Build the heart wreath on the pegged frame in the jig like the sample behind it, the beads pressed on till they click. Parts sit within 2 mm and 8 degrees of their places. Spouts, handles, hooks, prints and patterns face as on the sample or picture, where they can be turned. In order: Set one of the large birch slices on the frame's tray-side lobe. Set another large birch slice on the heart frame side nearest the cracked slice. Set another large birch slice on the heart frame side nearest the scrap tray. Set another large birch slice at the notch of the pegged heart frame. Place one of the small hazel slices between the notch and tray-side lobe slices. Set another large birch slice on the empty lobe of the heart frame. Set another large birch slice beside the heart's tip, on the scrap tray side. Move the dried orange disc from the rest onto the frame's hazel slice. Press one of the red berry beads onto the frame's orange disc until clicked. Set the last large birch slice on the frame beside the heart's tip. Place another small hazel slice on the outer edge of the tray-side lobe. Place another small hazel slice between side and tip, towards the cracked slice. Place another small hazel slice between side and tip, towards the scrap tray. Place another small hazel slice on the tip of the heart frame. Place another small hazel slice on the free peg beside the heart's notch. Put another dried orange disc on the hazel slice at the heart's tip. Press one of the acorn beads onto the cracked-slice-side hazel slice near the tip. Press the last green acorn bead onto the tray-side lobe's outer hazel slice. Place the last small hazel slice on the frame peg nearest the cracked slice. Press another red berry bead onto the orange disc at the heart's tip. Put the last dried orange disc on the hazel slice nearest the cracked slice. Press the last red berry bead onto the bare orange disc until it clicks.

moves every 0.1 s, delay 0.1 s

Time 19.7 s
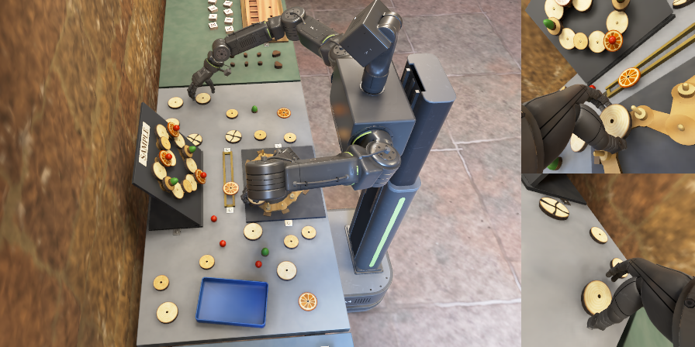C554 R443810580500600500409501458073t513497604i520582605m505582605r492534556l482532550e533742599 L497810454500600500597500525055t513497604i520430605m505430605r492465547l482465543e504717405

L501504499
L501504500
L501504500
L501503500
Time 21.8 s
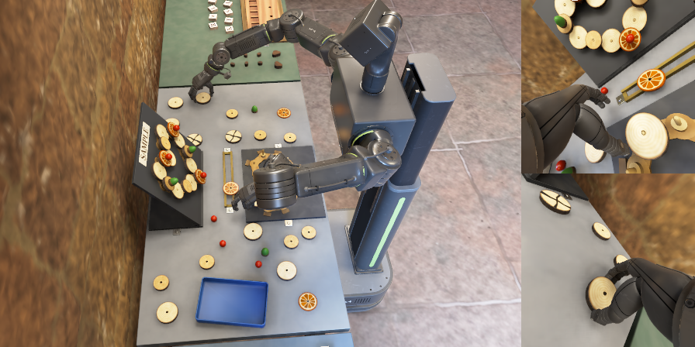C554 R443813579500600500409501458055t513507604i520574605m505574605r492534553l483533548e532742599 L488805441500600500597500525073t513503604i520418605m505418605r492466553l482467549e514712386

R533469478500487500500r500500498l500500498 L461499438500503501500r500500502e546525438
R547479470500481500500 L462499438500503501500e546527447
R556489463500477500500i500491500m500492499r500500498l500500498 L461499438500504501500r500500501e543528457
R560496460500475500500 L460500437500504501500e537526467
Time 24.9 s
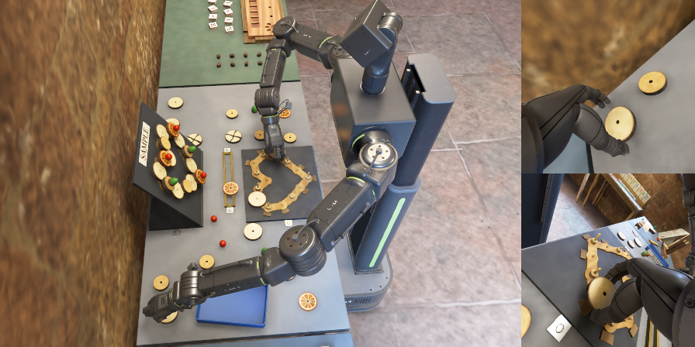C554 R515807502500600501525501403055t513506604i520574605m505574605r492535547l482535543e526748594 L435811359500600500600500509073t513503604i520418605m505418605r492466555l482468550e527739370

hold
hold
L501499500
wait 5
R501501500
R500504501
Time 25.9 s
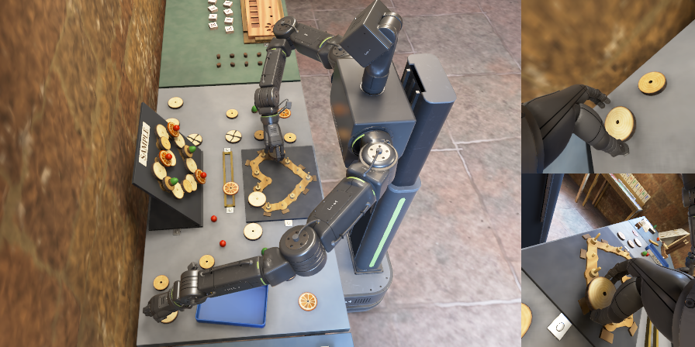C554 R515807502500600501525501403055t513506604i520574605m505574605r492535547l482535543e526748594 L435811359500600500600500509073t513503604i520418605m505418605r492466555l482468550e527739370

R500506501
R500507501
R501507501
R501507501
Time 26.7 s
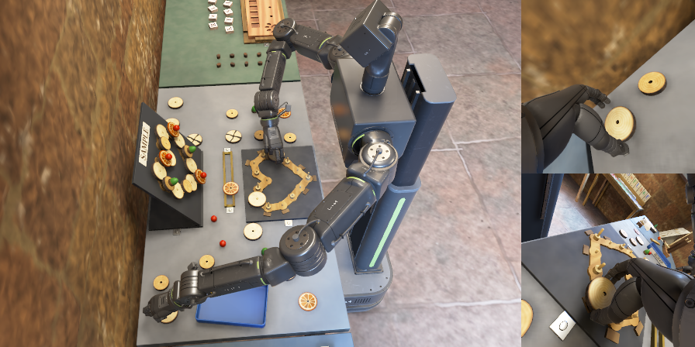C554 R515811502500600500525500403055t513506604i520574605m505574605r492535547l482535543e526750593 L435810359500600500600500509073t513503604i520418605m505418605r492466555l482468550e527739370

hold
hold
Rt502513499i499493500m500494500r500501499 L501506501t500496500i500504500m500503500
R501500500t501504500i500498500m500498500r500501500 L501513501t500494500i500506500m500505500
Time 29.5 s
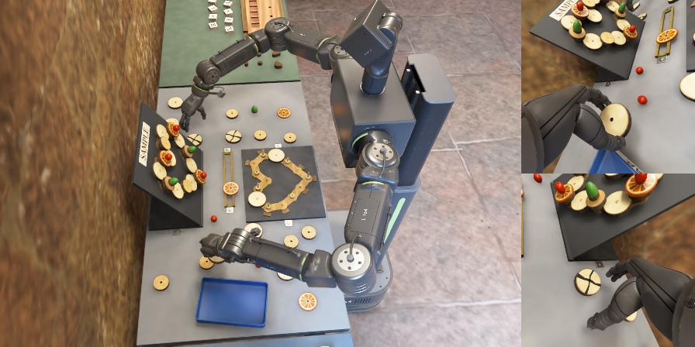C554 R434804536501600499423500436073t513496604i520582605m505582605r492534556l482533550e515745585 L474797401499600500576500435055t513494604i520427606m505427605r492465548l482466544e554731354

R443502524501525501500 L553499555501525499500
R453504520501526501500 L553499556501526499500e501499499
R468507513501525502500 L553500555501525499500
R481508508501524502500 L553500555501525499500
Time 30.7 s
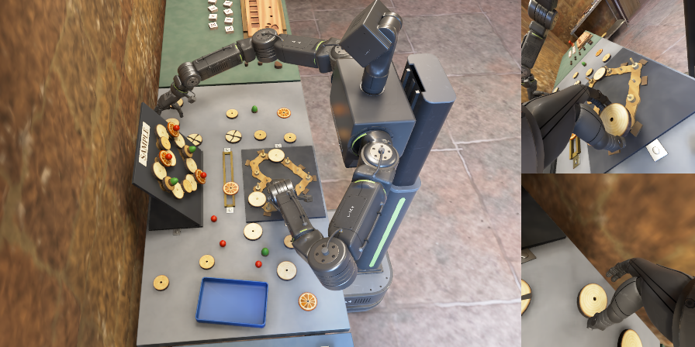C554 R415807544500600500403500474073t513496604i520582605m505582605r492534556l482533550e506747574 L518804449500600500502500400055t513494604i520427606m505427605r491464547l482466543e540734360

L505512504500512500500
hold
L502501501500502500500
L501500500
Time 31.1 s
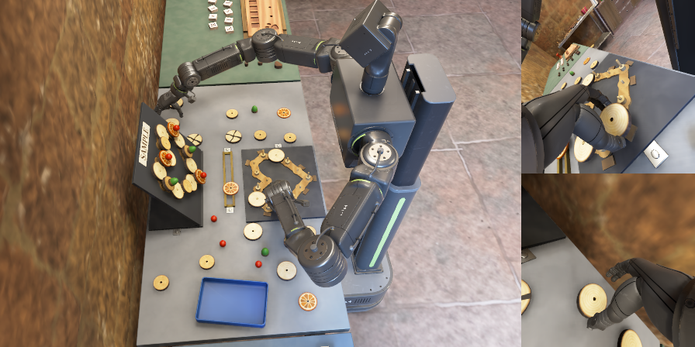C554 R414807544499600500403500474073t513496604i520582605m505582605r492534556l482533550e506747574 L519807450500600500491500400055t513494604i520427606m505427605r491464547l482466543e537735362

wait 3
L501499500
hold
R502499499 L501499499
hold
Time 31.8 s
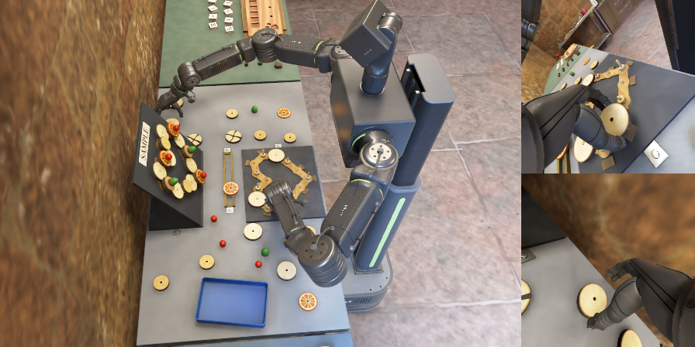C554 R415807544499600500403500474073t513496604i520582605m505582605r492534556l482533550e506747574 L519807450500600500491500400055t513494604i520427606m505427605r491464547l482466543e537735362

L501500499
R502499500
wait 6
L500500500
L499502500
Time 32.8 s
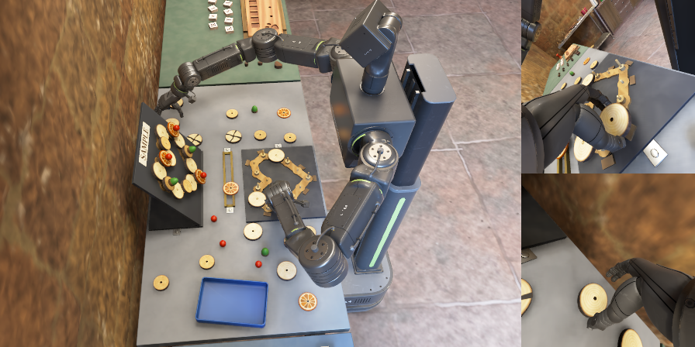C554 R415807544499600500403500474073t513496604i520582605m505582605r492534556l482533550e507747574 L519807449500600500491500400055t513494604i520427606m505427605r491464547l482466543e538736362

L499504500
L499505500
L500505500t500483499i500509500r500499499l500499500
L501505500
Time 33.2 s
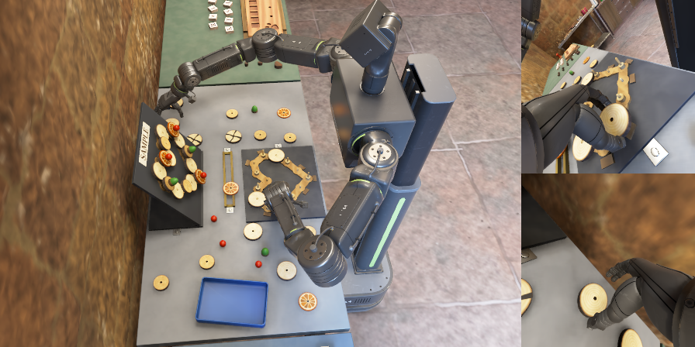C554 R415807544500600500403500474073t513496604i520582605m505582605r492534556l482533550e507747574 L519809449500600500491500400055t513494604i520427606m505427605r491464547l482465543e537736362

L501505500
L501505500
L501505500
L501505500
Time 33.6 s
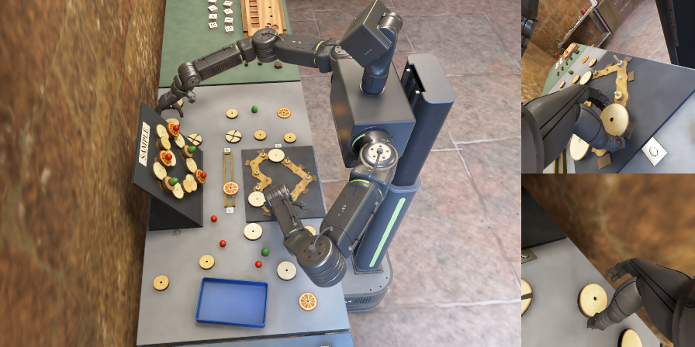C554 R415807544499600500403500474073t513496604i520582605m505582605r492534556l482533550e507747574 L519810449500600500491500400055t512494604i521427606m505427605r491464547l482465543e537737362

L501505500
hold
hold
L501500500
hold
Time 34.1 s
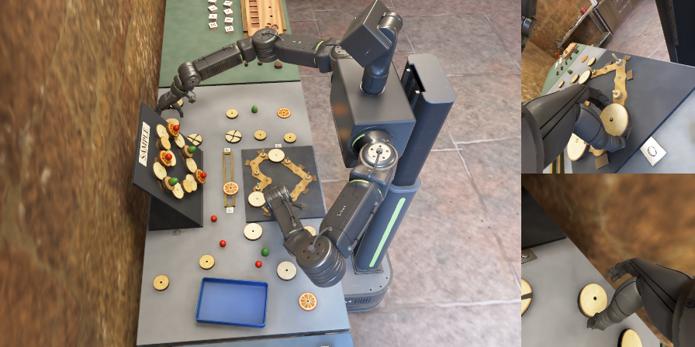C554 R415807544500600500403500474073t513496604i520582605m505582605r492534556l482533550e507747574 L519811449500600500491500400055t512494604i521427606m505427605r491464547l482465543e537738362

hold
Lt502484499
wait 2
R501506500 L501499500t502486499i499508499m500506499
R501512500 Lt501494500i500503500m500502500
R501513500 Lt500501500i500499500m500499500
Lm500499500
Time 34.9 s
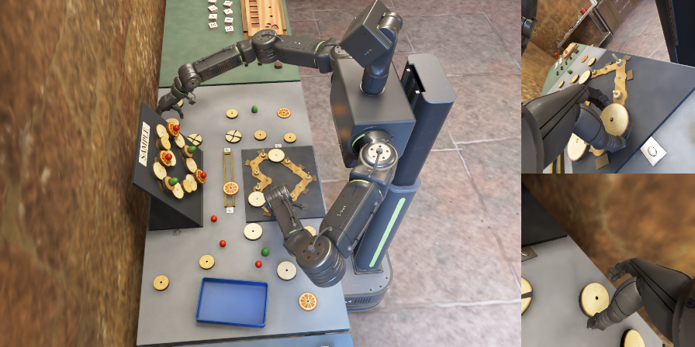C554 R415810544500600500403500474073t513496604i520582605m505582605r492534556l482533550e506748573 L519811449500600500491500400056t513495604i521426605m505426605r491464547l482465543e537738362

Lt499502500i500498500m500498500
L501498500t500502500i500498500m500498500
L501492500t500505500i500495500m500496500r500500501
L499485499500499500500t500506500i500494500m500494500r500500503l500500502
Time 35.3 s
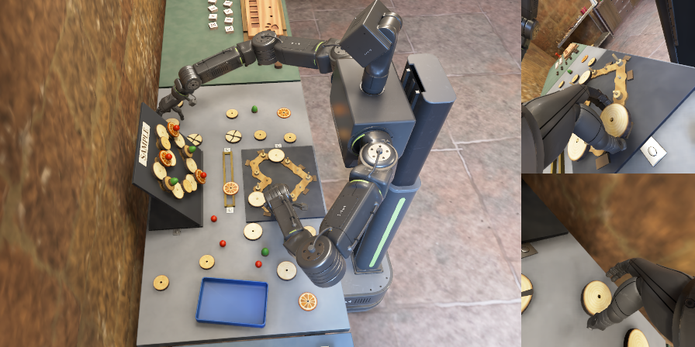C554 R415811544500600500403500474073t513496604i520582605m505582605r492534556l482533550e506749573 L519811449500600500491500400062t512498604i521423605m505424605r491464547l482465543e537737362

L488481493500492500500i499496500r500501504l500502504
L473482485499484500500r500502505l501503504
L456487477499478500500r500501503l501502504
L445493471500476500500l500500502
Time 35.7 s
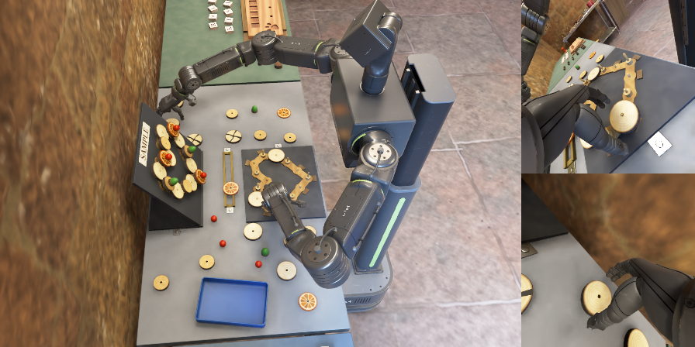C554 R415811544499600500403499474073t513496604i520582605m505582605r492534556l482533550e506749573 L511805446500600500505500400071t512503604i520419605m505419605r492465552l482467547e540735360

L439497467500476500500t501500500r500500502l500500502e504494497
L437499465500475501500
L436499464500475501500
L437500463499475501500r500500501l500500501
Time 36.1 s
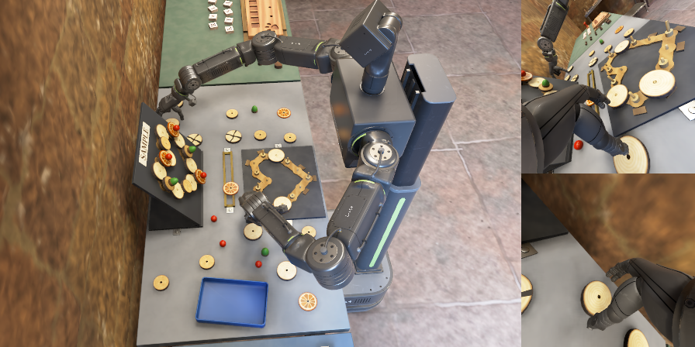C554 R415811544499600500403500474073t513496604i520582605m505582605r492534556l482533550e506748573 L491804435501600500532500405071t513503604i520419605m505419605r492465554l482467549e541733359

L438500461499475501500
L439500460499475501500e488500507
L440499458500475501500r500501501e488499507
L441499456500475501500e485499509
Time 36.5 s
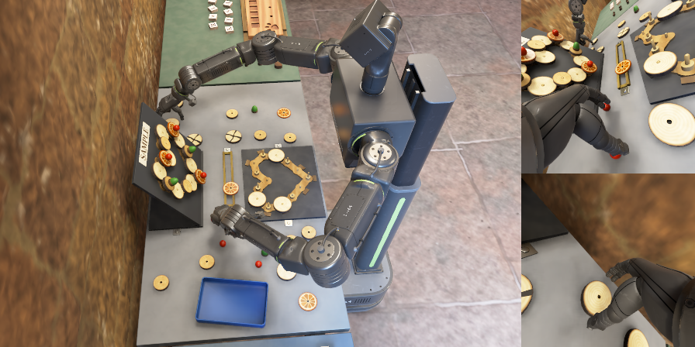C554 R415810544499600500403499474073t513496604i520582605m505582605r492534556l482533550e506748573 L470804422501600500557500418071t513503604i520419605m505419605r492465555l482467550e538733361

L443500453500474501500
L445500452499474501500
L447500450499475501500
L447499449499475501500
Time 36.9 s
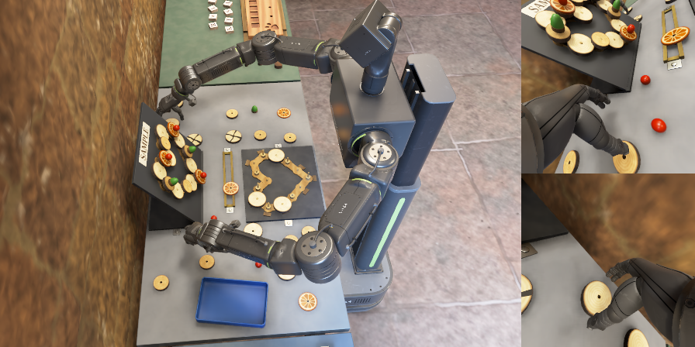C554 R415811544499600500403500474073t513496604i520582605m505582605r492534556l482533550e506749573 L452804406501600501578500438071t513503604i520419605m505419605r492466555l482467550e533734364

L448500448499475501500
L449502449499475500500e472506525
L454506453499475501500e471510527
L461511460499475501500e470512529
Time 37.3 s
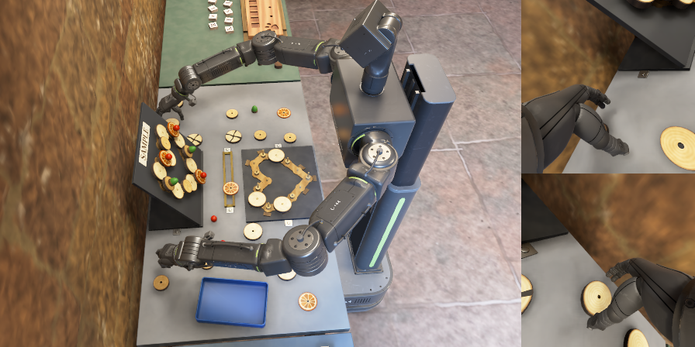C554 R415810544499600500403500474073t513496604i520582605m505582605r492534556l482533550e506748573 L435805389501600501593499462071t513503604i520419605m505419605r492466555l482467550e525736371

L473515472499475501500
L484516483499476501500
L494511493499482501500
hold
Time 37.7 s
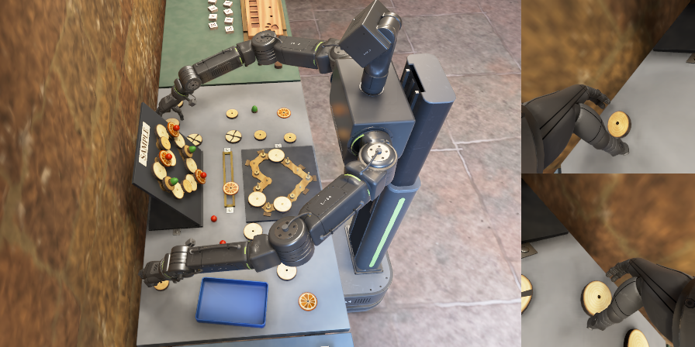C554 R415811544499600500403500474073t513496604i520582605m505582605r492534556l482533550e506748573 L427810382500600501599500488071t513503604i520419605m505419605r492466555l482467550e520739377

hold
L501500500
L501500500499500500500
hold
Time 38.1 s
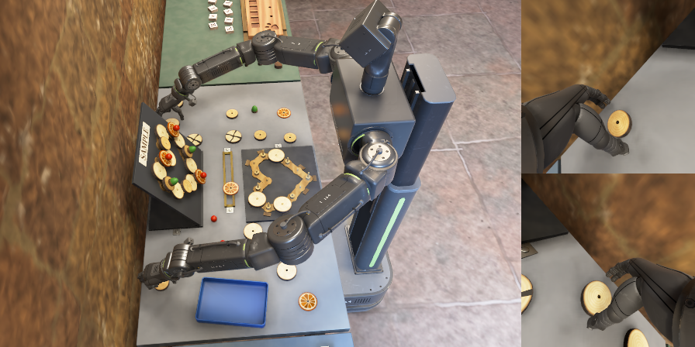C554 R415811544499600500403500474073t513496604i520582605m505582605r492534556l482533550e506748573 L427810382500600500600500491071t513503604i520419605m505419605r492466555l482467550e520738377

hold
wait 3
L502499502
hold
hold
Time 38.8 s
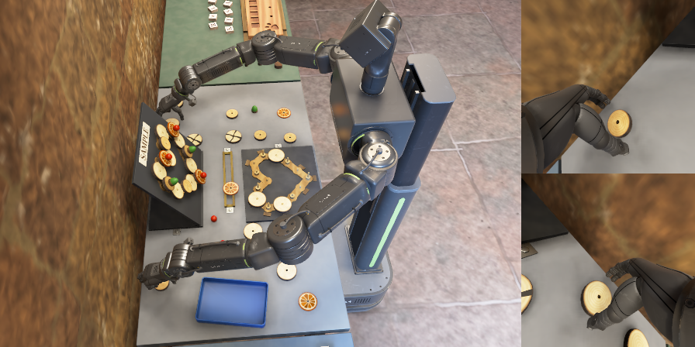C554 R415811544500600500403500474073t513496604i520582605m505582605r492534556l482533550e506748573 L427811382500600500600500491071t513503604i520419605m505419605r492466555l482467550e520738377

hold
L502499500
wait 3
R502506500t500506500i500495500m500495500 Lt500495500i500505500m500505500
R502512500
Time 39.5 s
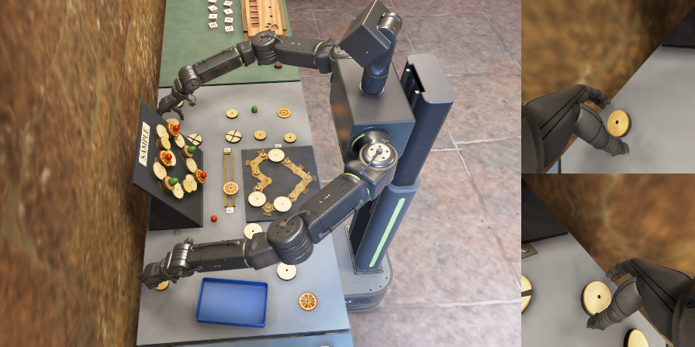C554 R415811544499600500403500474071t513497604i520581605m505581605r492534556l482533550e506749573 L427810382500600500600500491070t513502604i520420605m505419605r492466555l482467550e520738377

R502515500i500495500m500495500 Lt500495500m500505500
R501511500t500505500i500495500m500495500 Lt500497500i500501500m500501500l501500500
R501506500t500506500i500494500m500495500 Lt500492500i500504500m500504500r500500499l501500499
R501502500m500495500 Lt500498500i500501500m500501500r500500501l501500500
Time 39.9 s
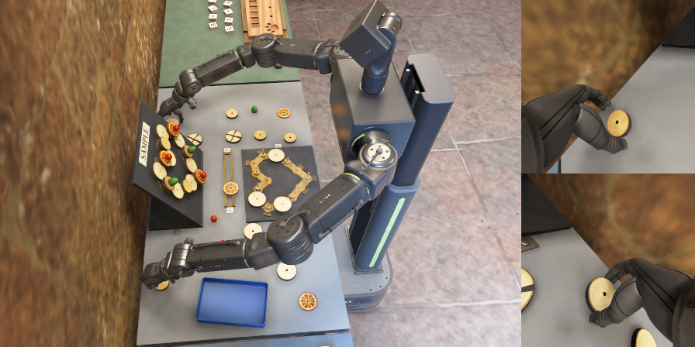C554 R415815544500600500403500474058t513504604i520574605m505575605r492534556l482533550e506751572 L427811382500600500600500491059t513496605i520424605m505424605r492466555l482467550e520738377

Rt500501500i500499500m500500499 Lt500492500i500504500m500505500r500500499l500500499
Rt500506500i499497500m500498499l500500499 Lt500503500i500499500m500499500r500500501l500500501
Rt500513500i499494500m500495499r500500497l500500498 Lm500499500
R501498500t501517499i499492500m500492500
R502493500l501500498
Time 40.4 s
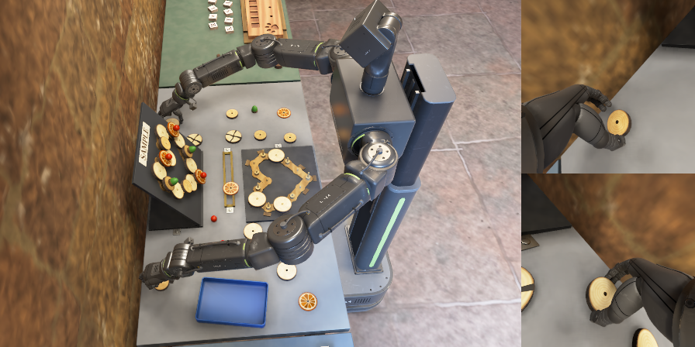C554 R415815544500600500403500474056t512505604i520573605m505574605r492534554l482533549e506751572 L427810382500600500600500491057t513495605i520425605m505425605r492466556l482467550e520738377

R502486500t501517499i499491500m500491500r500500498l501501498
R506473498500499500500t501516499m500491499r500500498
R513462494500497500500r500500498l500500498
R530462487500494499500
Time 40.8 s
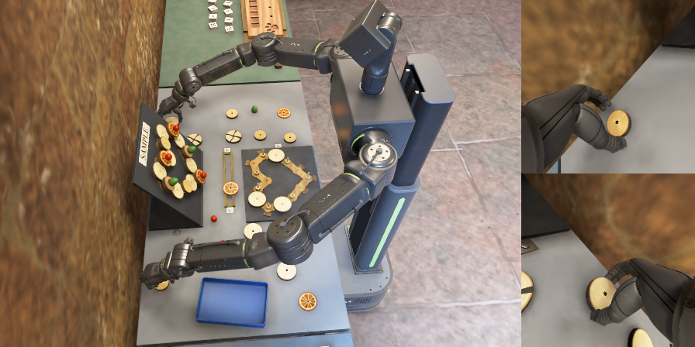C554 R415810543500600500403500474055t513506604i520573605m505573605r492534552l483534547e507748575 L427811382500600500600500491058t513496605i520425605m505425605r492466556l482467550e520738377

R546468480500491499500m500492499r500500498l500500498e521483532
R559481474500486499500e525486533
R565490471499483500500
R568497469499479499500r500501498l500501498
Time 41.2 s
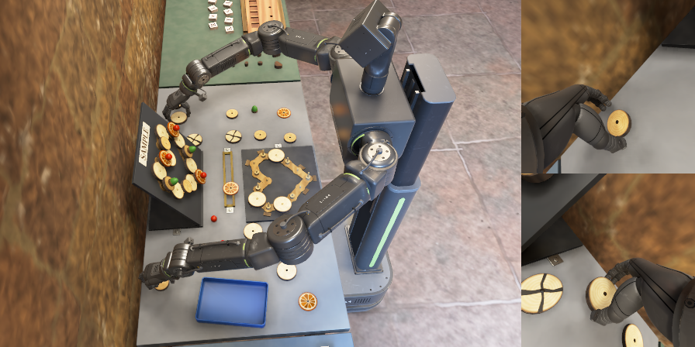C554 R429801537499600501407500464055t513506604i520573605m505573605r492534550l482534545e515743586 L427810382500600500600500491058t513496605i520425605m505425605r492466556l482467550e520738377

R569500469499478499500
R569501469500476499500
R569500469500476499500
R568500468500476499500i500491500r500501499
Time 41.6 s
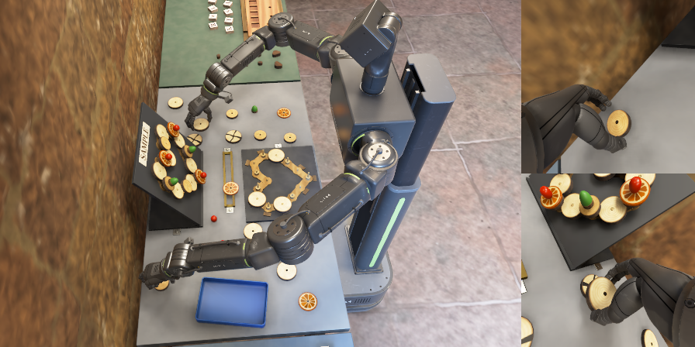C554 R451800527499600500419499442055t513506604i520573605m505573605r492535548l482535543e524742593 L427810382500600500600500491058t513496605i520425605m505425605r492466556l482467550e520738377

R568500467500476499500
R567500465500475499500
R565501463500475499500e503501502
R562500459499475498500e495503496
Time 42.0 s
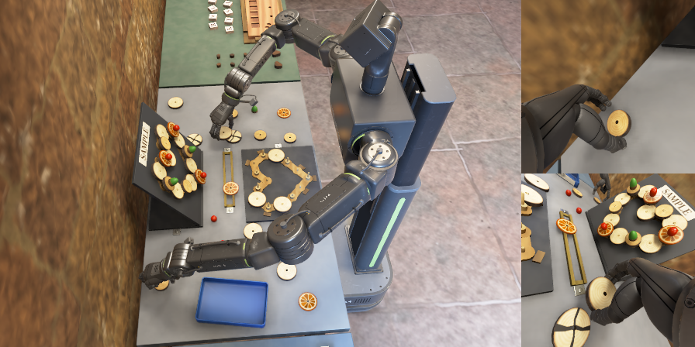C554 R473800516499600501437500422055t513506604i521573605m505573605r492536547l482535543e528742596 L427810382500600500600500491058t513496605i520425605m505425605r492466556l482467550e520738377

R559500455499476499500e487504490
R554500449500476499500
R550500444500476499500
R544500440500477499500
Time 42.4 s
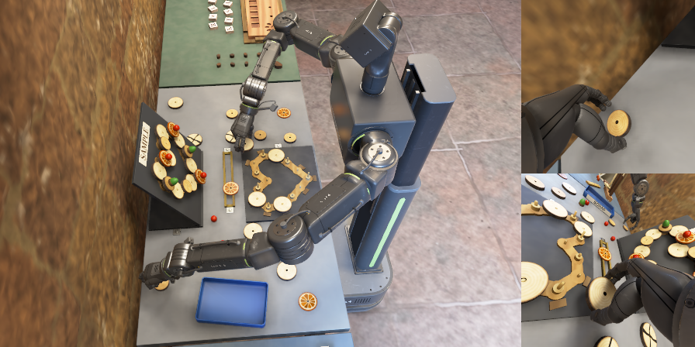C554 R491800501499600500460500408055t513506604i521573605m505573605r492536547l482535543e522745591 L427810382500600500600500491058t513496605i520425605m505425605r492466556l482467550e520738377

R538502438499478499500
R532507442499482499500
R527513450499485500500
R519516466500490500500
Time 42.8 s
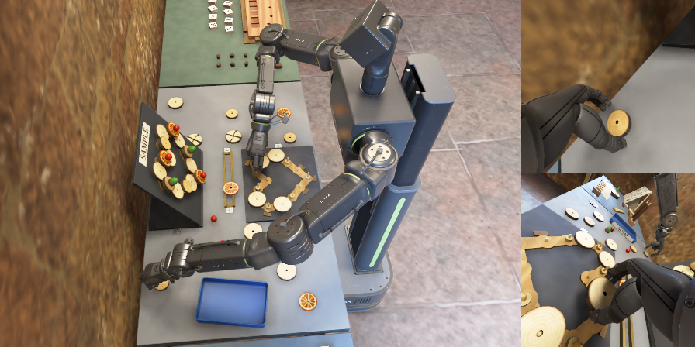C554 R503802482500600500483500401055t513506604i521573605m505573605r492536547l482535543e510751577 L427811382500600500600500491058t513496605i520425605m505425605r492466556l482467550e520738377

R512516481500493500500
R505511493
hold
R501502500
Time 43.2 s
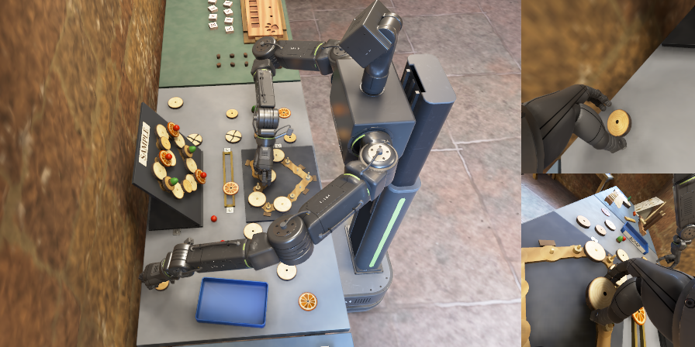C554 R507807475500600501491501400055t513506604i521573605m505573605r492536547l482535543e508755572 L427811382500600500600500491058t513496605i520425605m505425605r492466556l482467550e520738377

hold
hold
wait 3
R500500502
hold
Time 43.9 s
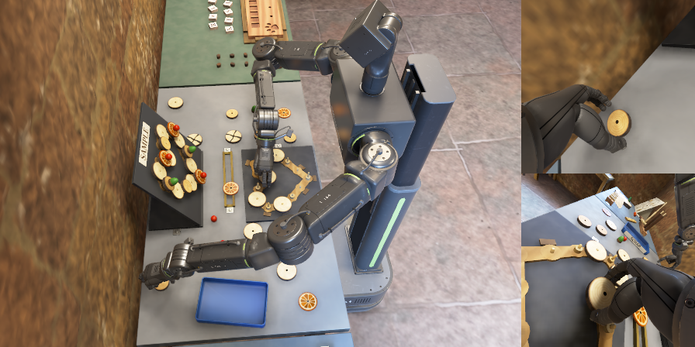C554 R507807475500600500491500400055t513506604i521573605m505573605r492536547l482535543e508755572 L427811382500600500600500491058t513496605i520425605m505425605r492466556l482467550e520738377

hold
hold
R501499500
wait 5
R501501501
R501502502
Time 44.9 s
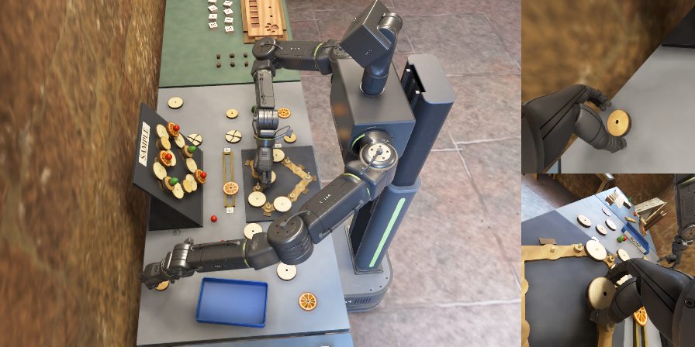C554 R507807475500600500491500400055t513506604i521573605m505573605r492536547l482535543e508755572 L427811382500600500600500491058t513496605i520425605m505425605r492466556l482467550e520738377

R501504502
R501505501
R501506501
R501507500
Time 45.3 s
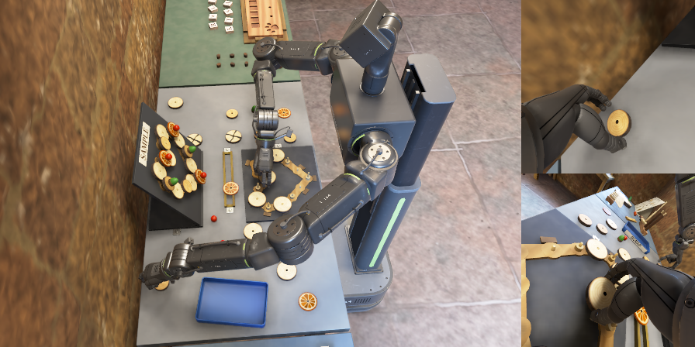C554 R507808475500600500491500400055t513506604i521573605m505573605r492536547l482535543e508756572 L427811382500600500600500491058t513496605i520425605m505425605r492466556l482467550e520738377

R501507500
R501507500
R501506501
hold
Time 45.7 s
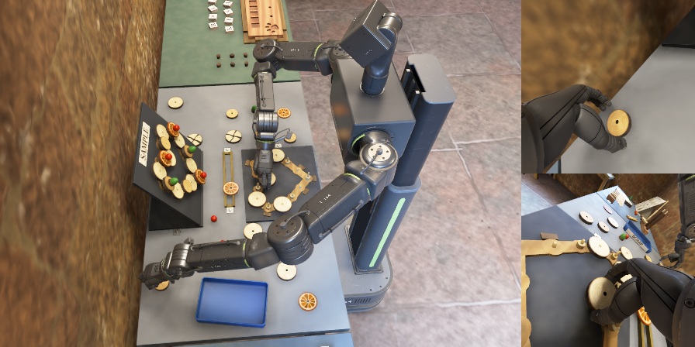C554 R507811475500600500491500400055t513506604i521573605m505573605r492536547l482535543e509757572 L427811382500600500600500491058t513496605i520425605m505425605r492466556l482467550e520738377

hold
hold
R500500501t501509500i499496500m500496500 L501506501t500495500i500505500m500505500
R500499500t500501500i500500501m500500501 L501513501
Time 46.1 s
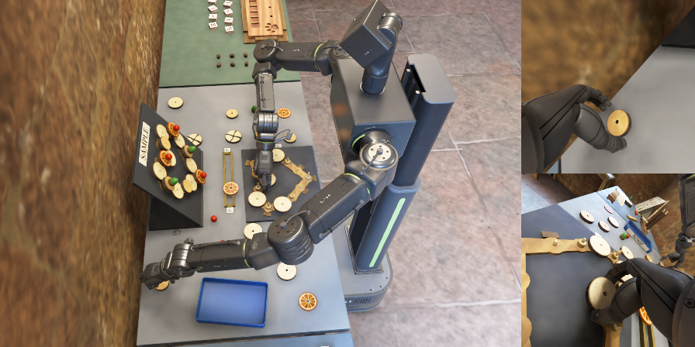C554 R507811475500600500491500400055t513505604i521573605m505573605r492536547l482535543e509757572 L427811382500600500600500491057t513495605i520426605m505426605r492466556l482467550e520738377

Rt500499500i500501500m500501500 L501515501m500505500
Rt500498500i500501500m500502500 L501511501t500496500i500505500m500505500
Rt500498500i500502499m500502499 Lt500496500i500505500m500505500
R501498501t500498500i500503500m500503500 L502502501t500496500i500505500m500505500
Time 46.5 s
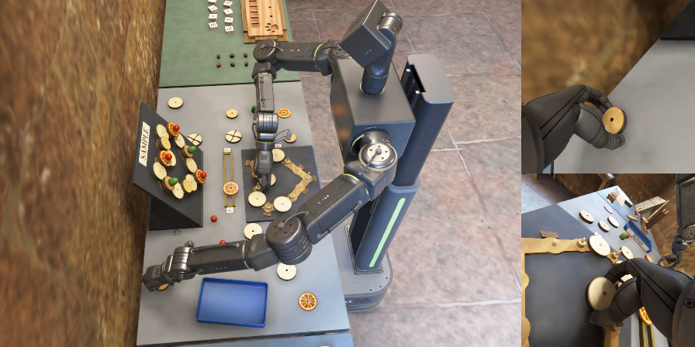C554 R506811475500600500491500400059t513503604i521575605m505575605r492536547l482535543e509757572 L427815382500600500600500491045t513490605i520432605m505432605r492466556l482467550e519741378

R501492501t500493500i500507500m500507500r500500502l500500502e497493501 L502500501t500496500i500505500m500505500
R500485502r500499503l500499503e496488502 Lt500501500i500500499m500505500
R494476510499502500500r500498504l501498503 Lt500497500i500501500m500501500
R487471520499504500500t500499500i499502500r500499505l500499504 Lt500491499i500504500m500503499r500500498l500500499
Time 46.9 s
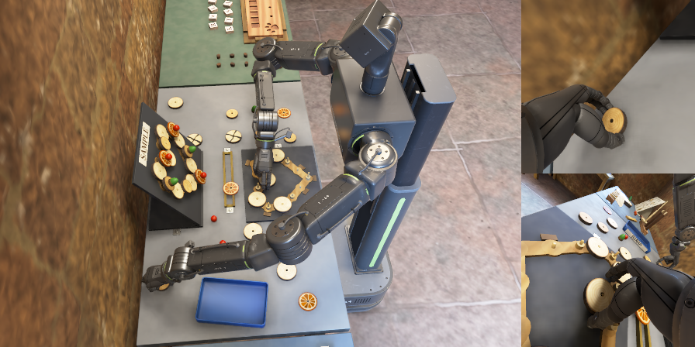C554 R506807476500600500490500400072t513496604i521581605m505582605r492535550l482534545e508754573 L427815382500600500600500491044t513490605i520434605m505435605r492466556l482467550e519741378

R476476536500509500500 L502494501t501484498i499507500m500505499l501500498
R467484548500514500500l500500503 L502486501t501484497i499507499m500506498r500500497
R461493557500519500500r500500502 L504469504500501500500t501484497i499509498m500508498l501500498
R459497560500522500500 L509455509500502500500m500509498r500500498l500500498e509469485
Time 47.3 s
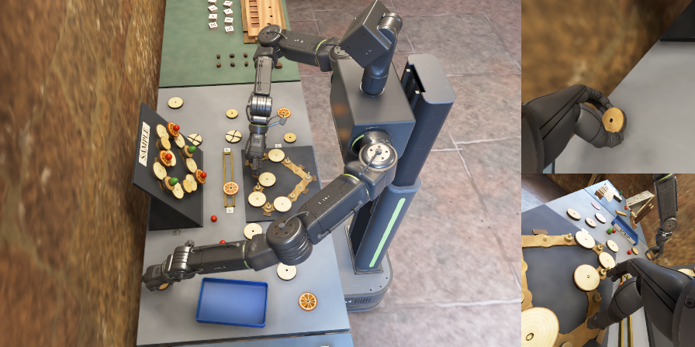C554 R496801489500600500477500403073t513496604i520582605m505582605r492534554l482533549e515747585 L427812382500600500600500491040t513488604i520435605m505435605r492466553l483467548e520739377

R459499561500524500500l500500501 L520453523500505500500i499509499r500500498l500500498e516461479
R458500561501525501500r500500501 L532461536500508500500t501484498r500500498l500500498
R458500560501525501500 L541476547500511500500
R456500559501525501500 L547488553501514500500r500500498l500499498
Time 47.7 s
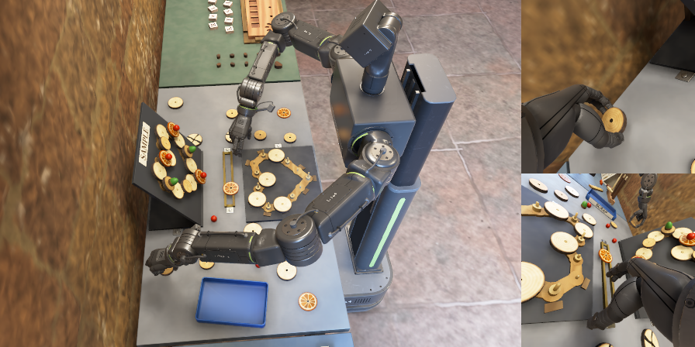C554 R482801509500600500451500413073t513496604i520582605m505582605r492534555l482533550e526743595 L435799391499600499599500484040t513488604i520435605m505435605r492466551l482467546e526727370

R455500557500525500500 L549496556501516499500
R453499556500525500500 L550499557501518499500e512491491
R452499555500525500500 L549499557501519499500r500499498l500499498
R450499554501525501500e500495501 L550499557501519499500
